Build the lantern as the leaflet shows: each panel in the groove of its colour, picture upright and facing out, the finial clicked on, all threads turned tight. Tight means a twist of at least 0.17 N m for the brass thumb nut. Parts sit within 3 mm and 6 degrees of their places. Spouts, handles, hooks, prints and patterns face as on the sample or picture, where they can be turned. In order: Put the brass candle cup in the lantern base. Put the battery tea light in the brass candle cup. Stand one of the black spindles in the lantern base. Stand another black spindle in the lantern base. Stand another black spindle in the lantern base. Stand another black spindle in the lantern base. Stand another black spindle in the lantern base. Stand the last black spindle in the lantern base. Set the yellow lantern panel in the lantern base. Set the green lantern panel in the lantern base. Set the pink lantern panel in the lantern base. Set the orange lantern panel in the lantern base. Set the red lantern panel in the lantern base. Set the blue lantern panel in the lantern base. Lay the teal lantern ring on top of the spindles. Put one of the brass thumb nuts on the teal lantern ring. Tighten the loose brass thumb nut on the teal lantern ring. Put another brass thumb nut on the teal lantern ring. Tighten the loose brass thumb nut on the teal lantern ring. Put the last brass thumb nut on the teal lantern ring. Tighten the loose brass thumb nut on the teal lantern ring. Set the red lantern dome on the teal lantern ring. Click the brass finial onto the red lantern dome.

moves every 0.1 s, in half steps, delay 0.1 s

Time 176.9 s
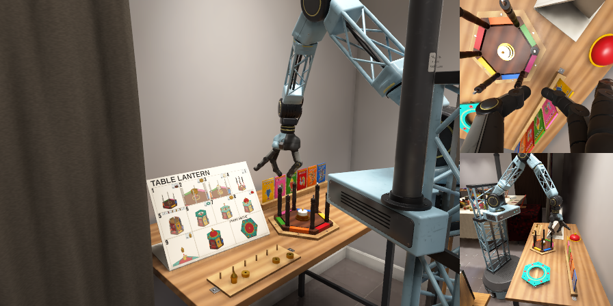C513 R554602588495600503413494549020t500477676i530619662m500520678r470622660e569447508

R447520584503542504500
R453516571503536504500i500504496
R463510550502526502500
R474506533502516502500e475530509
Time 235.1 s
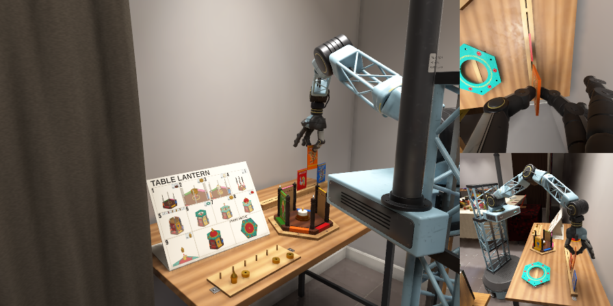C513 R606588663495600508449491585000t500488675i530598675m500511677r470596676e591482549

R472428422498526500500i500498500
R466456403498526500500
R461482392498524500500
R460500388498522498500i500499501e448436417
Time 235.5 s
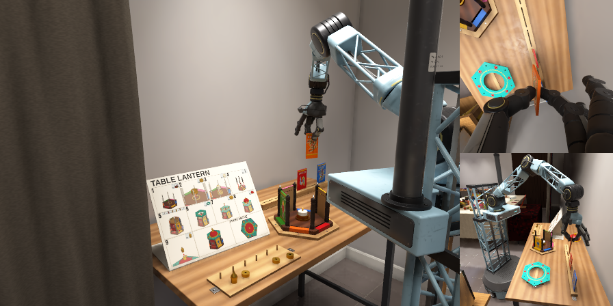C513 R601572649496600508465491593000t500488675i530596676m500511677r470595676e584465536

R458508386498520498500e450444417
R458512386498518500500e458448420
R460510388498518500500
R462510388496518499500
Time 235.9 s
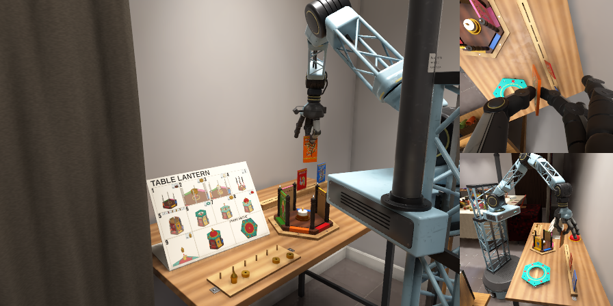C513 R593573627498600509478491597000t500488675i530595676m500511677r470595676e575453519

R458510386496520499500
R458510386498520500500e472460418
R460510386498520498500
R460510388498518498500
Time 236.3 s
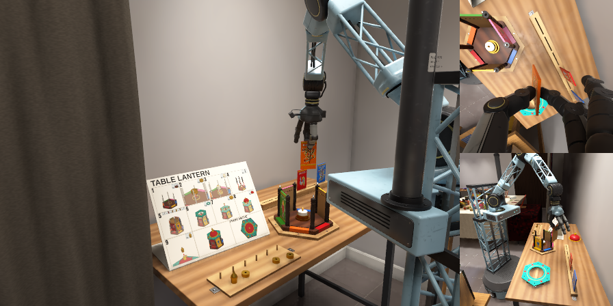C513 R585575604499600508492492599000t500488675i530595677m500511677r470595676e571443503

R460510388498518500500
R460510388498520500500
R460508388498520500500e488474418
R458510388498520500500e489476416
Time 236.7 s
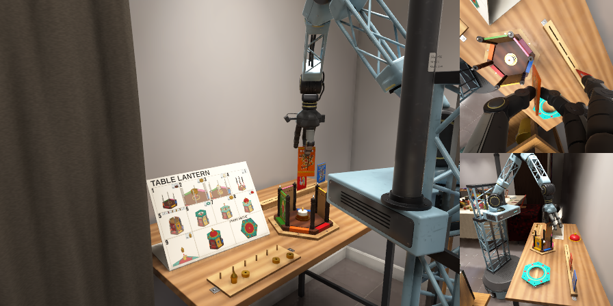C513 R578577581500600508506492600000t500488675i530595677m500511677r470595676e568436486

R460510390498518500500
R464510390498518500500e510474425
R463512392498518500500e521472432
R461516394500520500500e518478436
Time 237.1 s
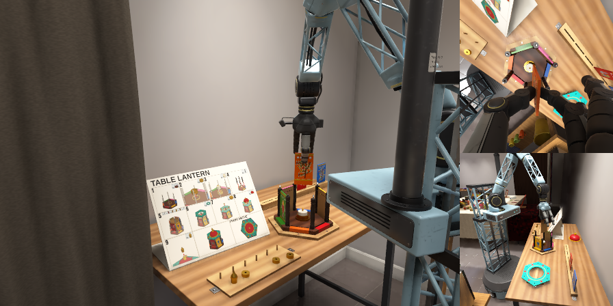C513 R570579559501600508519492598000t500488675i530595677m500511677r470595676e568431470

R466522405500518498500
R471528424498516498500
R482532451498512500500
R493536479
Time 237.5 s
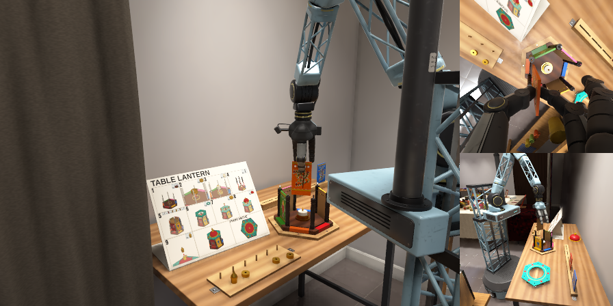C513 R563583540503600508531491595000t500488675i530595677m500511677r470595676e569428458

R501546494
R500564500500502500500
R500582500
R500590500
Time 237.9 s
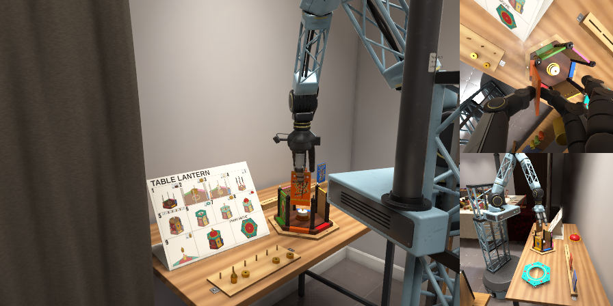C513 R562593537503600508534492594000t500488675i530595677m500511677r470595676e564431462

R502582500
R500564500
R500540500e491518539
Re498508518
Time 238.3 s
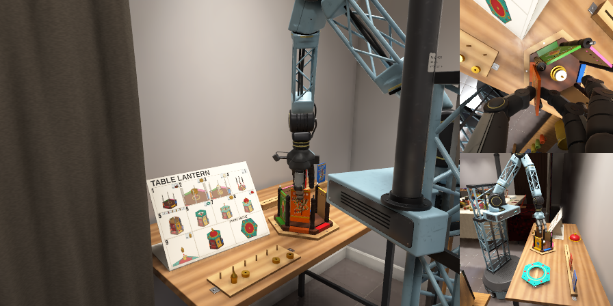C513 R562609537504600508535491593000t500488675i530595677m500511677r470595676e557439476

hold
R500498500
R500500500
hold
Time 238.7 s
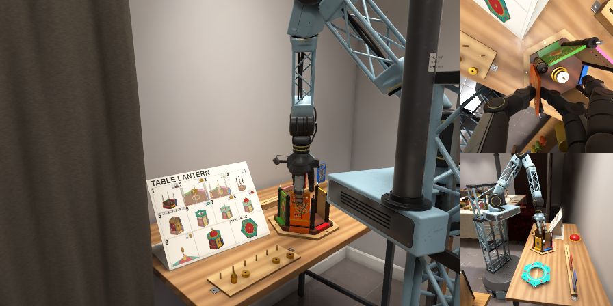C513 R562611537503600508535491593000t500488675i530595677m500511677r470595676e557440478

hold
hold
R501504504
R505510509502500500500
R505512511504500499500
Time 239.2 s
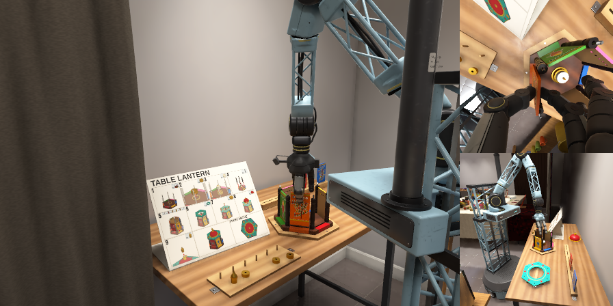C513 R562612537503600508535491593000t500488675i530595677m500511677r470595676e557440479

R505512509
R501506504
hold
hold
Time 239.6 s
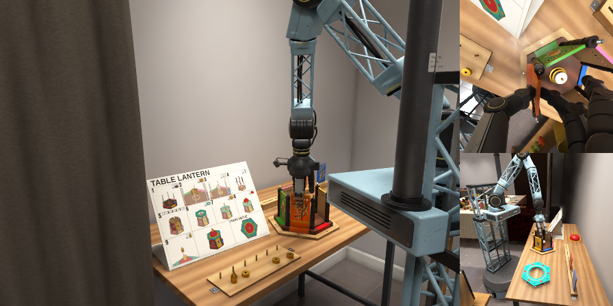C513 R563614539504599510534490593000t500488675i530595677m500511677r470595676e556441481

hold
hold
R500500500
hold
hold
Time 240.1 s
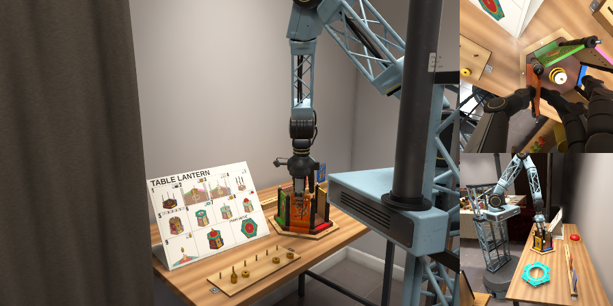C513 R563614539504599510534489593000t500488675i530595677m500511677r470595676e556441481

R500502500
R500504502
R500506502
R500506500
R502506500
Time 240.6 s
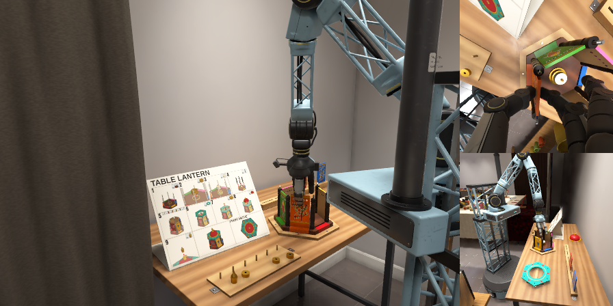C513 R563615539504599510534489593000t500488675i530595677m500511677r470595676e556442482

R502506500
hold
hold
hold
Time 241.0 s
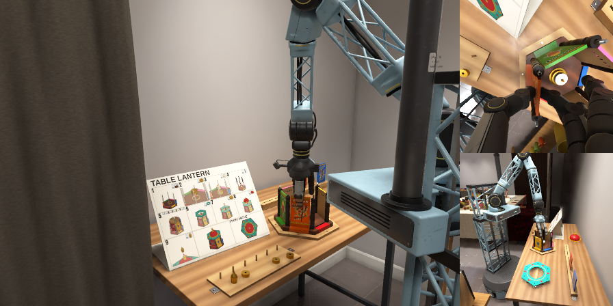C513 R563616539504599510535489593000t500488675i530595677m500511677r470595676e556442484

R500502498500496500500t500508497m500488495r500499500
R500506500500492500500t500506498m500491497
R500508500500490500500t500504498m500493497
R502508500500492500500t500503499i500502499m500495498r500503499
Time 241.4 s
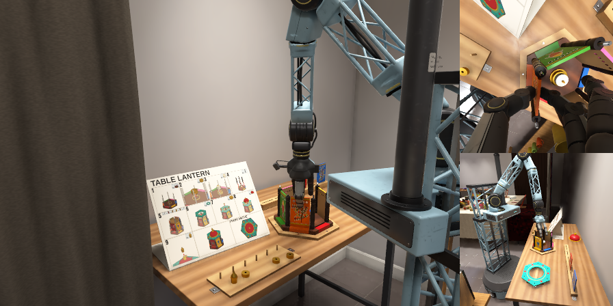C513 R563617539504599510531489594000t500488676i530595677m500511678r470594676e557442484

R500508500500494500500i500506497m500496498r500506497
R500506500t500502499i500509495m500497499r500509495
R500504500i500511494r500510494
R500504500i500510494m500497499r500511494
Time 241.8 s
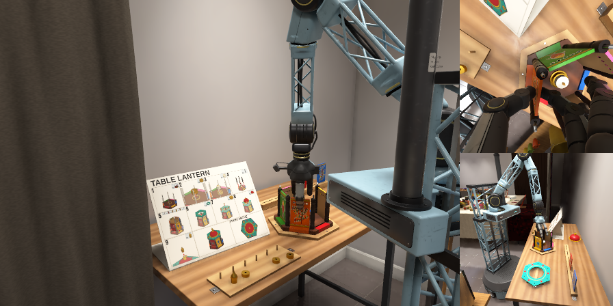C513 R563618539503599510528489595001t500488676i530601673m500512678r470601673e557443487

Rt500501500i500509495r500509495
Ri500507495m500498499r500508496
Ri500506496r500506496
Ri500504497r500504497
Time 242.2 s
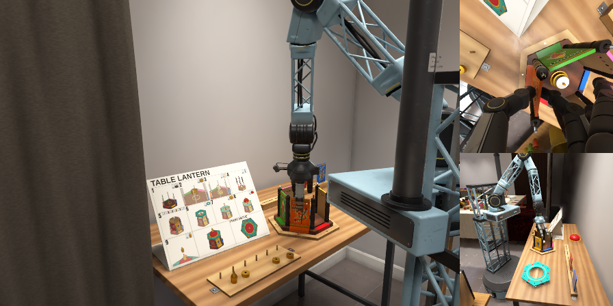C513 R563618539503599510528489595002t500487676i530611667m500512678r470612667e558443487

Ri500504497r500503498
Rt500501500i500501500m500499500r500501499
Rt500500499i500498501m500500501r500498501
Rt500499500m500501500
Rr500499501
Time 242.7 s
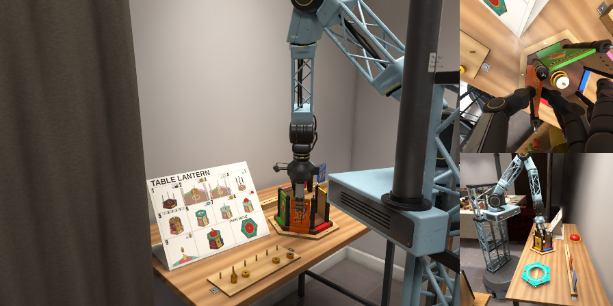C513 R563618539503599510528489595003t500487676i530615665m500513678r470614665e558443487

Rt500498500m500501499
Rt500498500m500502500
Rt500494500i500501500m500505500
Rt500491500i500506496m500508500r500505496
Ri500509494m500506500r500508494
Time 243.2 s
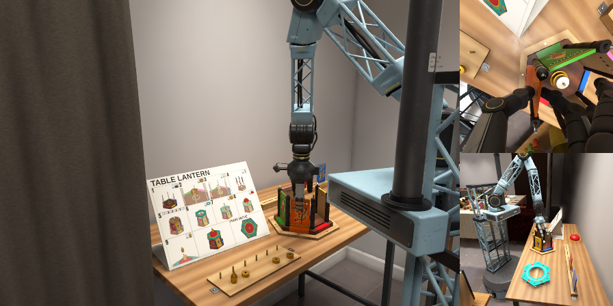C513 R563619539503599510528489595007t500484676i530613666m500515678r470614666e558443488

Ri500509493r500509493
Ri500507494r500507494
hold
hold
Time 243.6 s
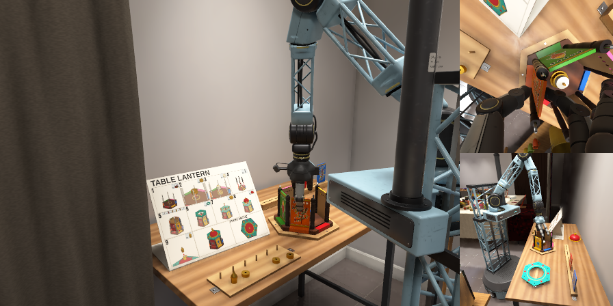C513 R563619539503599510528489595021t500477676i530622659m500521678r470623659e558443488

Rr500503497
Ri500501499r500504496
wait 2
R502496500500508502500t500503500m500497500r500503497
R504494501498514502500t500505500m500496500
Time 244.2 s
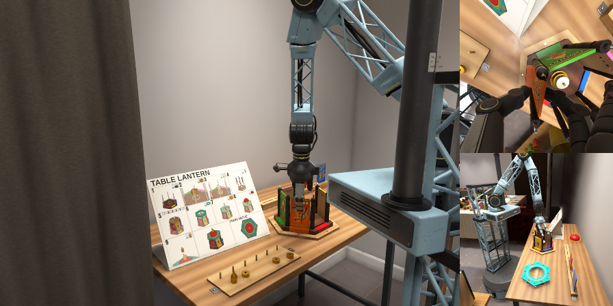C513 R563619539503599510528489595021t500477676i530625657m500521678r470621660e558443488

R502494500498512502500m500496500
R500498500t500505500m500495500
Rt500505500m500495500
Rt500505500
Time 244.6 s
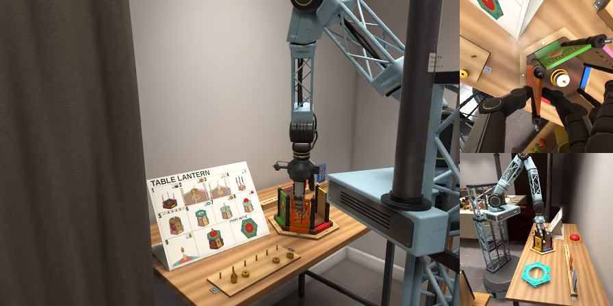C513 R563618539503600509535491593011t500482676i530625657m500516678r470621661e557443487

Rt500505500m500495500
Rt500505500m500495500
R500496500t500505500m500495500
R500492500t500501499m500498499
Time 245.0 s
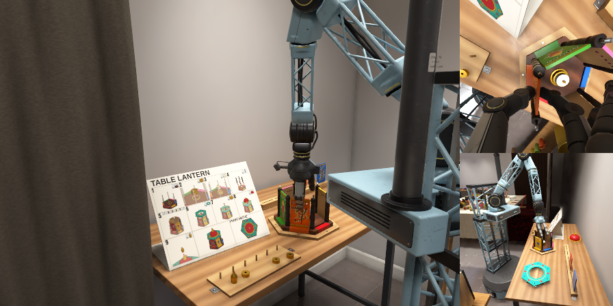C513 R563618539503600509534491593002t500486676i530625657m500512678r470621661e557443487

R500490500t500504498i500496504m500493496r500502498
R500492500t500507496i500493506m500488494r500497502
R500494500t500508496i500493506m500487494r500494505
Ri500492506r500493505
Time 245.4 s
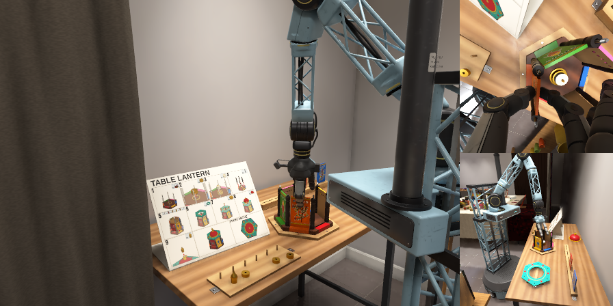C513 R563616540503600509534491593000t500487675i530620661m500511677r470617664e557442485

Ri500492506r500495504
Ri500492506r500496503
Ri500492505r500494504
R500502500500498500500t500505498i500492505m500491496r500497502
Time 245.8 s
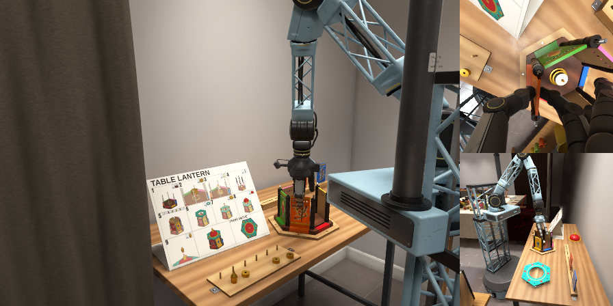C513 R563616540503600509534491593000t500488675i530611667m500511677r470611669e557442485

R500504500500492500500t500504499i500492505m500493498
R500506500500490500500t500503499i500493504m500495498
R500506498500490500500t500503499i500497502r500502498
R502506500500494500500t500502499i500501499m500496499r500504497
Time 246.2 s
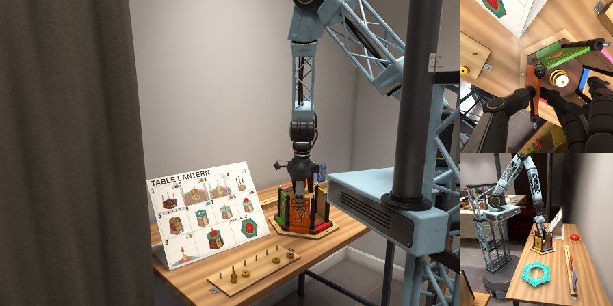C513 R563617539503600509530491595001t500487676i530602673m500511678r470608670e558442486

R502506500i500506496m500497499
R500506500i500508495r500502498
R500504500i500508495m500497499r500502498e498504504
R500502500t500501500i500507496r500503498e498504502
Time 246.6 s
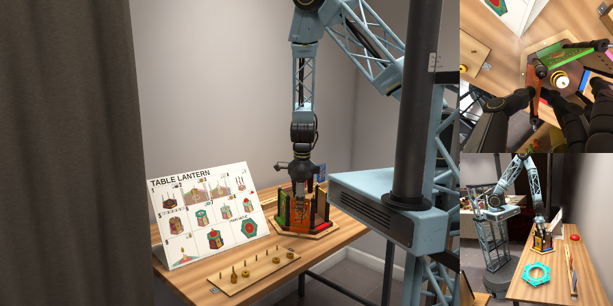C513 R563618539502600509528491596001t500487675i530608669m500512678r470610668e559442488

Ri500505496r500504497e498502502
Ri500504497m500498499r500504498
Ri500503498r500503498
Ri500503498
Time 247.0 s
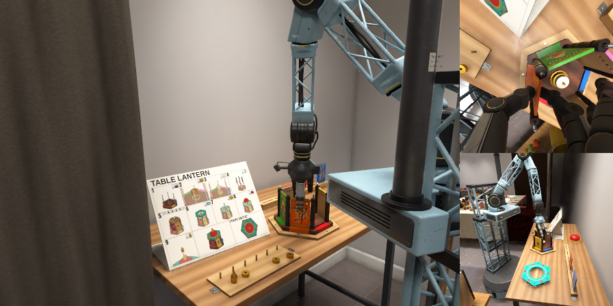C513 R563618539502600509528491596002t500486676i530614665m500512678r470616665e559442488

Ri500501499r500501499
Rt500501500i500499501m500499500
Rt500499500i500498501m500501500r500502498
hold
Rt500498500m500501500r500503498
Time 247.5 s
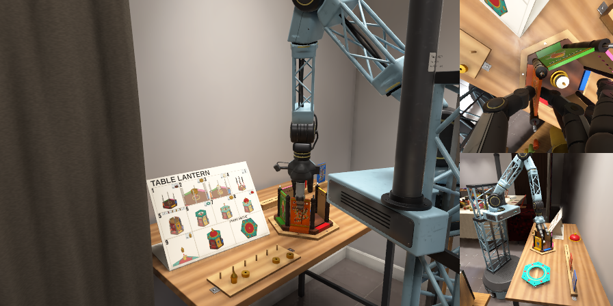C513 R563618539502600509528491596003t500486676i530616664m500512678r470614666e559442488

Rm500501500r500505496
Rt500496500m500503500r500505496
Rt500493500i500504497m500507500r500505496
Rt500492500i500507495m500508500r500505496
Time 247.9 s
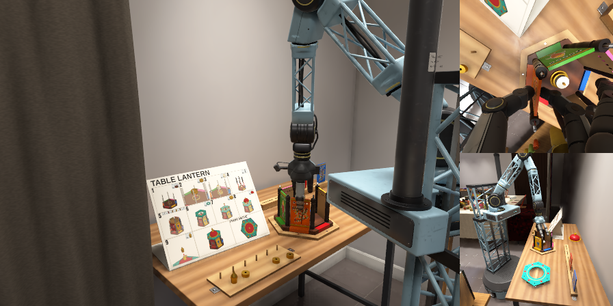C513 R563618539502600509528491596006t500484676i530614665m500514678r470613667e559443488

Ri500508494
Ri500507495r500505496
Rr500505496
Ri500503498r500505496
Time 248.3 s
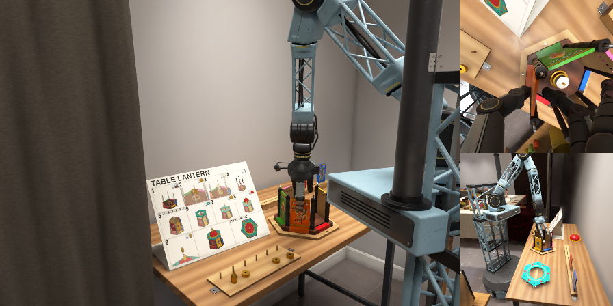C513 R563618539502600509528491596021t500477676i530622659m500521678r470615665e559443488

Rr500505496
Rr500505496
Ri500501499r500505495
Ri500502498r500504496
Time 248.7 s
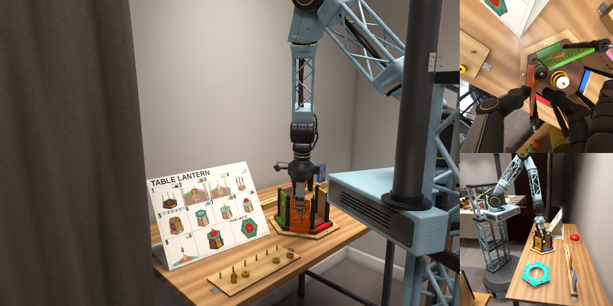C513 R563618539502600509528491596022t500476676i530623659m500522678r470620661e559443488

Rr500504496
R500500500500504500500t500504500i500502498m500496500
R500498500498510500500t500506500m500495500
R500498500498512500500m500495500
Rt500506500m500495500r500504496
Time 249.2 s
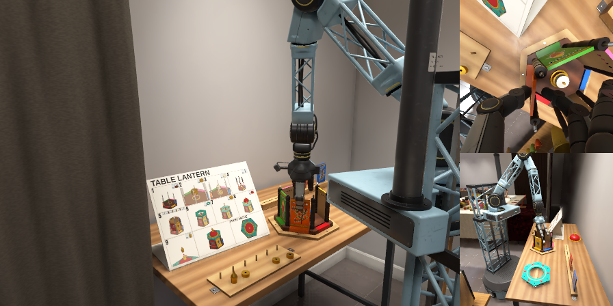C513 R563618539503600508531491595017t500479676i530622659m500519678r470620661e558443488

Rt500506500m500495500
Rt500506500m500495500
Rt500506500m500495500
Rt500506500m500495500
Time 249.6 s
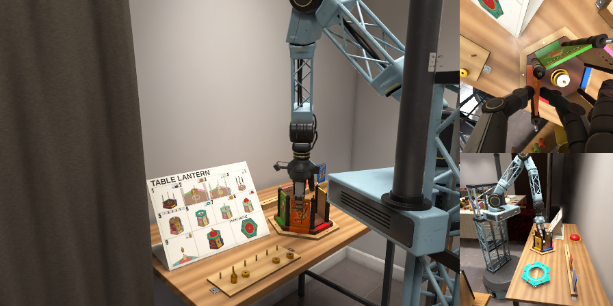C513 R563618540503600508534492594005t500485676i530622659m500513678r470620661e557443487

R500498500t500502499m500497499
R500494500t500504497i500501499m500492496r500503497
R500492500t500507496i500497503m500487494r500499501
R500490500t500508496i500493506m500486494r500495504
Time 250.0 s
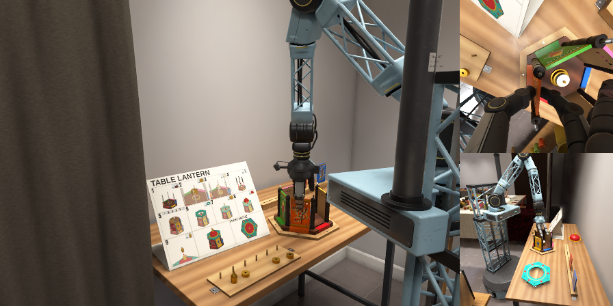C513 R563617540503600508534492594001t500487676i530622659m500512678r470619662e557443486

R500492500t500509496i500491507r500493505
Ri500491507r500493505
Ri500493505r500493505
Rt500508497i500495504r500492505
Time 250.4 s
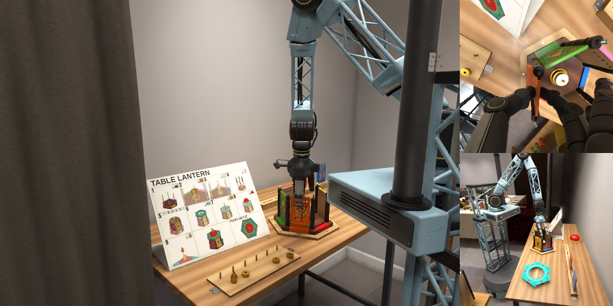C513 R563616539503600508534492594000t500488676i530614666m500511678r470612667e557442485

hold
Rt500507497m500489495r500496502
R502502500500496500500t500505498m500492497r500496502
R502504500500492500500t500504498m500494497
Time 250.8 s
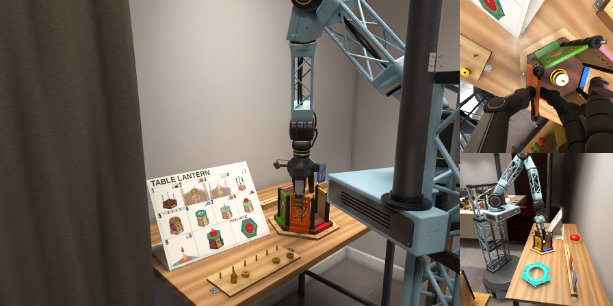C513 R563616540503600508534492594000t500488676i530607671m500511678r470604672e557442485

R500506500500490500500t500503499i500504497m500495498r500498501
R500506500500490500500i500506496m500496498r500500499
R500508498t500502499i500508494r500504497
R502506500i500509494m500496499r500507496
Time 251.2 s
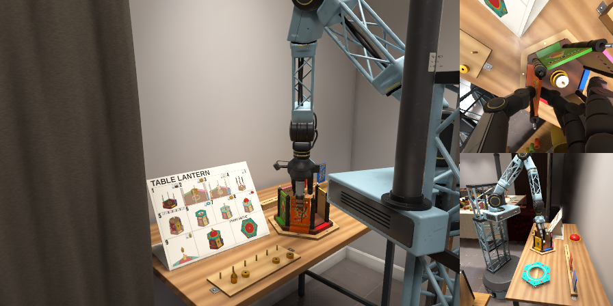C513 R563617540503600508528491596001t500487676i530607671m500512678r470602673e558442487

R500504500i500507494m500497499r500509495
R500502500i500507494r500508495
R500502500r500506496
Rt500502500i500500499r500505497
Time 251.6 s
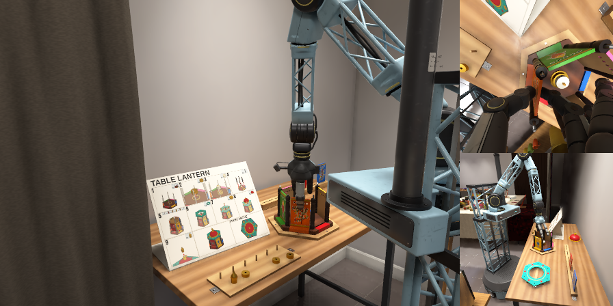C513 R563618539503600508527491596001t500487676i530615665m500512678r470610668e558443488

Ri500499501r500504497
Ri500500501
Ri500501500r500502498
Rt500501500m500499500r500501499
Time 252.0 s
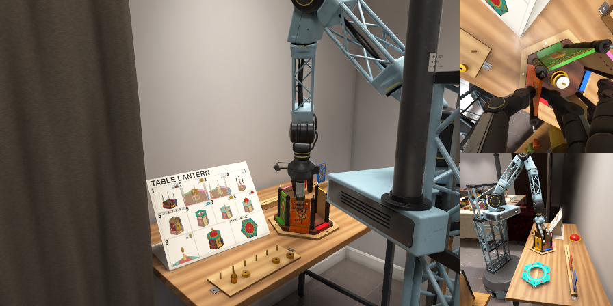C513 R563618540503600508527491596001t500487676i530617663m500512678r470615664e558443488

Rt500500499i500501499m500499500r500500501
Rt500499500i500501499m500501500
Ri500500499
Rt500498500i500498501m500501500
Rm500502500
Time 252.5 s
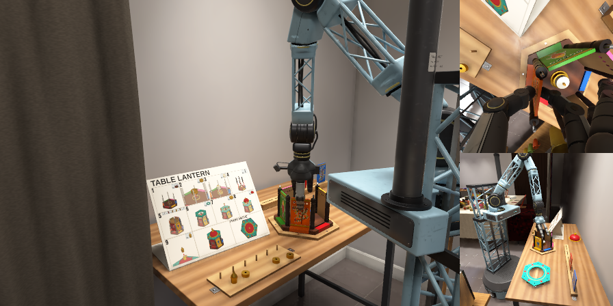C513 R563618540503600508527491596004t500486676i530617663m500513678r470616664e558443488

Rt500494500i500500499m500505500
Rt500491500i500504497m500508500r500504496
Ri500507495r500507494
Ri500506496r500507494
